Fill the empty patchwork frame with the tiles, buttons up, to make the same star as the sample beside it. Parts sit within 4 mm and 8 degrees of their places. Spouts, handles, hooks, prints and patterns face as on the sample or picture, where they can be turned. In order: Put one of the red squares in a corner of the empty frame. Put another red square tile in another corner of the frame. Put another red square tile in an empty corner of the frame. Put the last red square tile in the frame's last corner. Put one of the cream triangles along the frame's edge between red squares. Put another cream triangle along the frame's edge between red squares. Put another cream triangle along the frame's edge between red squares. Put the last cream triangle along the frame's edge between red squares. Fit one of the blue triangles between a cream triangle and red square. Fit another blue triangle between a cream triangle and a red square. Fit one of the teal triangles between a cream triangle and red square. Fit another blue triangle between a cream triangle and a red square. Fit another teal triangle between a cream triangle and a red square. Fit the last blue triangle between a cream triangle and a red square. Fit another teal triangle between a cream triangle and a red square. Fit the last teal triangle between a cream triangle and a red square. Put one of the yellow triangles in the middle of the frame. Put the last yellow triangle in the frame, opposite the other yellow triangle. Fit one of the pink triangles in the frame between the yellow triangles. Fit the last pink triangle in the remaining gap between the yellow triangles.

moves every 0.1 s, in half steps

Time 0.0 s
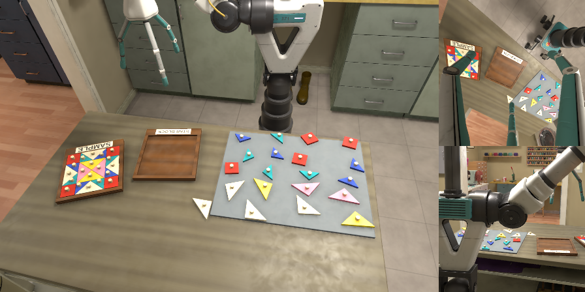C547 R443618443500600500600500491175t500404700i583548700m417548700e431549532

R503498501
B499504498
B497515493
B494530486
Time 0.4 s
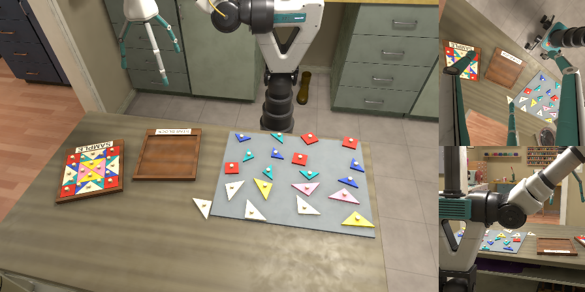C547 R444619445501600500599499489175t500404700i583548700m417548700e434549534

B492543480
B490553477
R517492501 B489558474
B489557474
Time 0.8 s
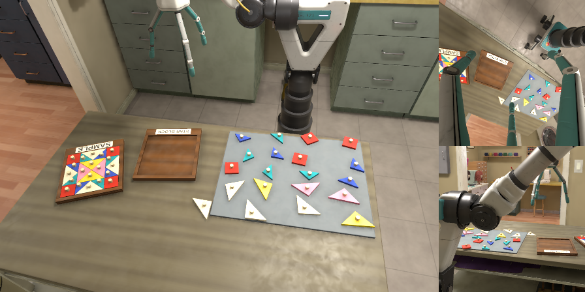C547 R466618455500600500598500482175t500404700i583548700m417548700e458547543

B490551475
B492542479
B494531485
B496517492
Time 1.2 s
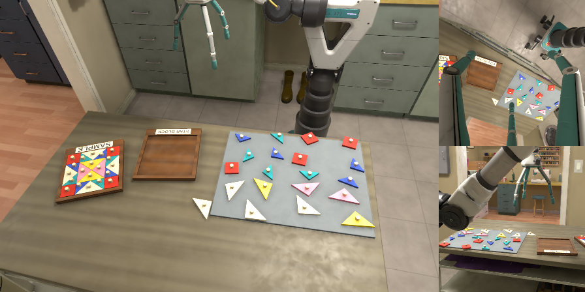C547 R480618461500600500597500477175t500404700i583548700m417548700e478549551

hold
hold
hold
hold
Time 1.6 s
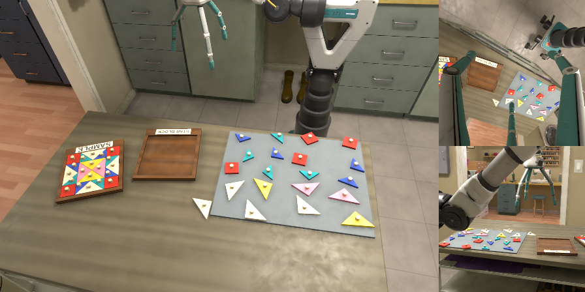C547 R477619462501600500597499477175t500404700i583548700m417548700e479549552

hold
hold
hold
hold
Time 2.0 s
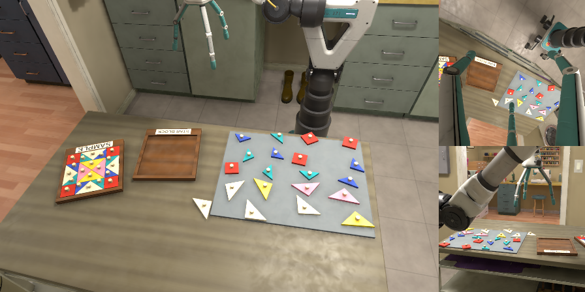C547 R479618462500600500597500477175t500404700i583548700m417548700e480549551

hold
hold
hold
R501498502
